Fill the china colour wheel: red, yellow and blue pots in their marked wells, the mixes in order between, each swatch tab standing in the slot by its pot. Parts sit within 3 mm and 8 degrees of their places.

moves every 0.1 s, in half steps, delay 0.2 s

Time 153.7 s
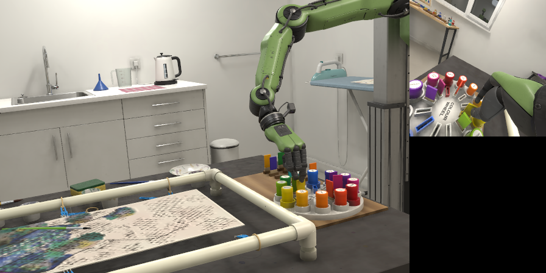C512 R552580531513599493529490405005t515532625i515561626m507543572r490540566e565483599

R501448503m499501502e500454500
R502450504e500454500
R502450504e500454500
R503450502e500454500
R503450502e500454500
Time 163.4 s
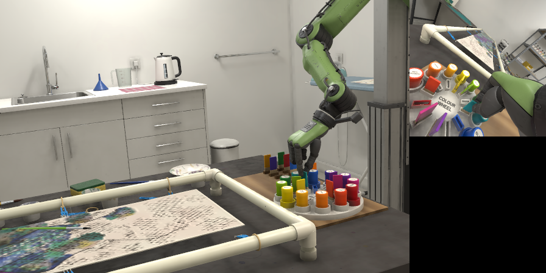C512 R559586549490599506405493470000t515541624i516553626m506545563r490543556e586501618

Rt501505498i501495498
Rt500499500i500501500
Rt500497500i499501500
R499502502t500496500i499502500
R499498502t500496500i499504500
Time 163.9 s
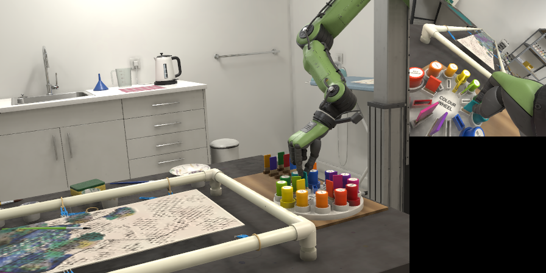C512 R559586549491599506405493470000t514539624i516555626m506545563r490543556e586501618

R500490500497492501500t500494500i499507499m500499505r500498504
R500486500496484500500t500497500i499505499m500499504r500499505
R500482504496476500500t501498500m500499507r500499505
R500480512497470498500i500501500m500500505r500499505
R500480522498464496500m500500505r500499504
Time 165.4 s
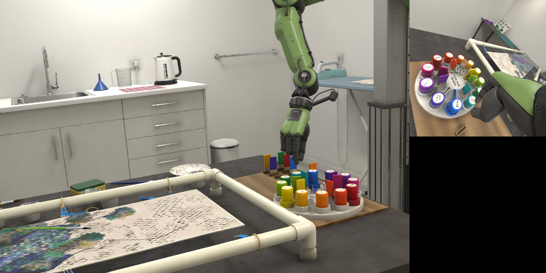C512 R559580564503599510448511415005t515533624i516562625m507543574r490540566e567467620

R498500537508466484500
R497500541504466483500
R498500544502468482500
R499500549496468483500
R500500552494466484500
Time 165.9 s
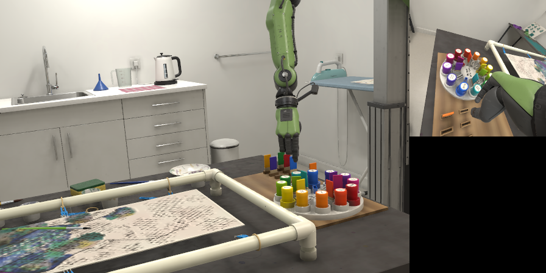C512 R559580574514597519479521405005t515533624i516562625m507543574r490540566e566463619

R500498559490466486500
R500498562489466488500
R503498566487466491500
R504498567484466495500
R506498568479468499500
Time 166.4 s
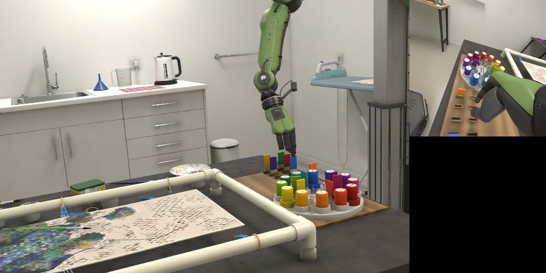C512 R559580589520597517511515402005t515533624i516562625m507543574r490540566e568467628

R506500568478470500500
R505506565477474506500
R505512558476478511500
R506514539481484511500
R506514520486490510500
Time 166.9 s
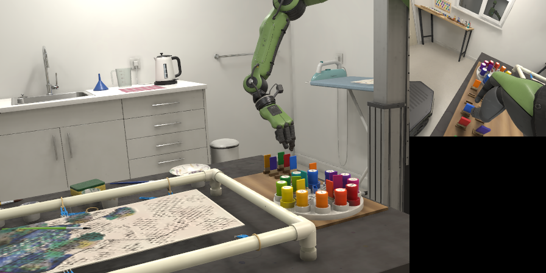C512 R560581606516599503537497407005t515533624i516562625m507543574r490540566e573473639

R503508507
hold
R500500500499500502500
hold
hold
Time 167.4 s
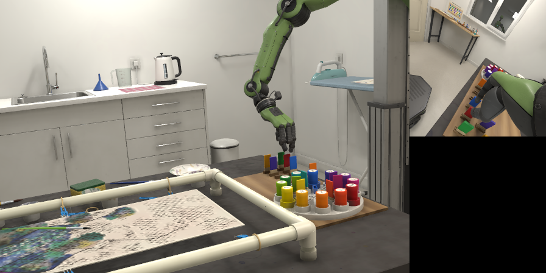C512 R560583610510599495544491410005t515533624i516562625m507543574r490540566e576476641

R503510499500504504500t500503500i500496500
R503524499497506508500
R504526500497506508500t500503500i501495500
R502520501498504506500t500503500i501495500
R500512500t500503500i501495500
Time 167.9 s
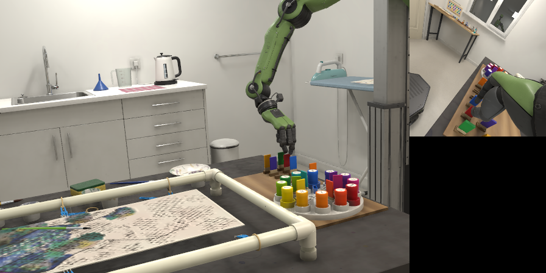C512 R561587610506600493541491409001t515535624i516558626m507543574r490540566e578479643

Rt499503501i500495500
hold
R500496500t500503499i500495498m500500499r500500499
R497480498503498492500t501506497i501493497m500500497r500500497
R491462496507496485500i501495497
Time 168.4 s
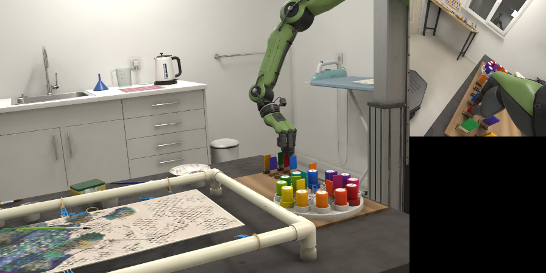C512 R561589610504600493540492409000t515537625i516554626m507543574r490540566e579480643

R484440487512496477500t501509498i501492498m500500497r500500497
R482428476516498472500t501509498m500500497r500500497
R487430446517502470500m500500497r500500497
R496442417519508474500m500500497r500500497
R506460394519512481500
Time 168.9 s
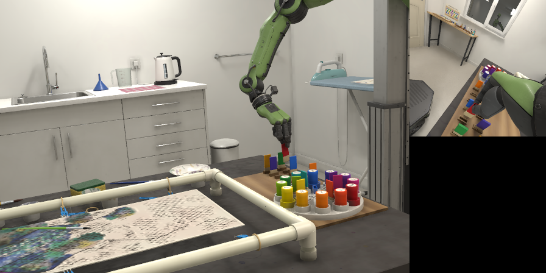C512 R558576607522598502541493409000t515538625i516552626m507544570r490540561e570470634

R513474387519514489500m500500497r500501498
R518484388519516496500
R520488387518520502500
R522492388517522506500
R525494388514526511500
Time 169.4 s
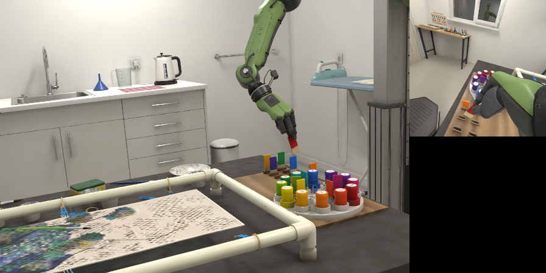C512 R561567579534593516530505405000t515538625i516552626m507544566r490541558e565461616

R527498396507526514500
R527498403502526516500
R525500416496526517500
R523500427491528518500
R522502440486528517500
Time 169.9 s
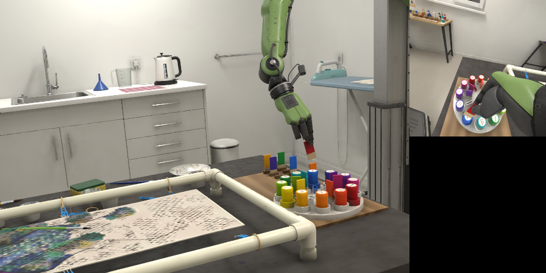C512 R567566552528594517506516401000t515538625i516552626m507544565r490541558e564456602

R523502450484530518500
R522504459482530517500
R519504463483532515500
R517508466481532514500
R516514468484534514500t502509498m500501500r500501500
